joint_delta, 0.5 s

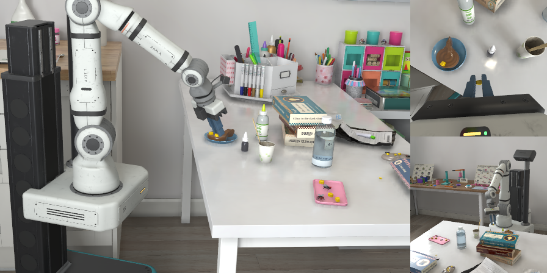R joints -18 -9 134 27 35 -56, 406 171 71, 27 36 -89, 81 -59 1, 13. Torso joints 225. Base. Camera 827 -1571 662, -24 91 -32, 96 27 4

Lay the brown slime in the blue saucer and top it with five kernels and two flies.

R347560459459461615497 B500500500
